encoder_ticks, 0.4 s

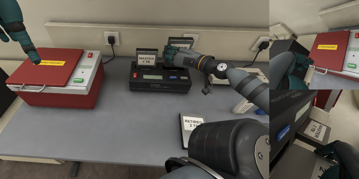R joints 118 128 -121 107 116 -15 -126, 378 -546 962, 70 -65 -29, 68 73 0, 96, tips 15 -12 123, 22 104 125, 5 101 126, -12 102 122, -28 105 101. L joints 126 8 -82 80 88 -97 72, 443 -53 1183, 0 0 -100, -100 0 0, 96, tips 15 12 123, 21 -106 124, 4 -106 125, -13 -107 122, -28 -104 102. Torso joints 696. Camera 112 -55 1333, 49 -43 -76, -66 -75 0
3387,3500,669,3268,3368,1880,618,96,15,-12,123,22,104,125,5,101,126,-12,102,122,-28,105,101,3479,2135,1112,2960,3044,941,2872,96,15,12,123,21,-106,124,4,-106,125,-13,-107,122,-28,-104,102,696

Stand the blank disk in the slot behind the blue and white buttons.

3437,3517,628,3249,3380,1864,581,85,13,40,124,20,77,130,5,86,125,-12,95,123,-28,105,101,3479,2135,1112,2961,3044,941,2873,96,15,12,123,21,-106,124,4,-106,125,-13,-107,122,-28,-104,102,696
